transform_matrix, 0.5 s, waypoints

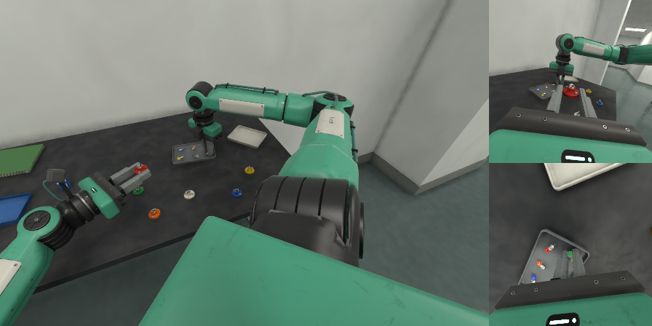R 441 -614 18, -1 1 -100, -97 24 1, 9. L 478 -358 136, -29 -96 1, -96 29 0, 30. Camera 86 -81 533, 28 -68 -68, -93 -37 0
right matrix: -0.245 -0.970 -0.005 0.441 -0.970 0.245 0.007 -0.614 -0.006 0.007 -1.000 0.018; gripper: 0.009
left matrix: 0.006 -0.958 -0.287 0.478 0.005 0.287 -0.958 -0.358 1.000 0.004 0.007 0.136; gripper: 0.030

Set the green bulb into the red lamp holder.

right matrix: -0.478 -0.879 0.006 0.441 -0.876 0.476 0.080 -0.605 -0.073 0.033 -0.997 0.067; gripper: 0.007
left gripper: 0.021
